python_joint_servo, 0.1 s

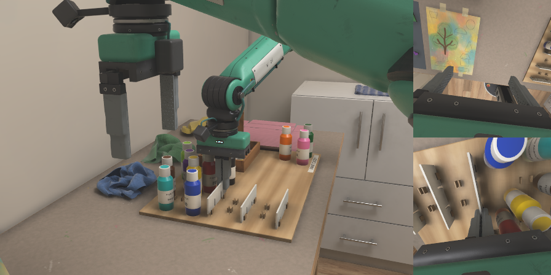R joints 120 10 -119 96 -60 67 -19, 547 22 866, 0 0 -100, 100 1 0, 2. L joints 152 57 -130 96 121 -102 31, 510 408 1099, 0 0 -100, 0 -100 0, 110. Torso joints 464. Base. Camera 264 827 1242, 35 -89 -30, -93 -37 -1
right.servo_j([2.096, 0.169, -2.084, 1.669, -1.050, 1.161, -0.326])
right.gripper.move(0.002)
left.servo_j([2.650, 1.000, -2.263, 1.681, 2.112, -1.787, 0.546])
left.gripper.move(0.110)
torso.move(0.464)
base.move(0.000, 0.000, 0.000)

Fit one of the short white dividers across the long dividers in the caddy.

right.servo_j([2.135, 0.185, -2.043, 1.650, -1.011, 1.227, -0.349])
right.gripper.move(0.000)
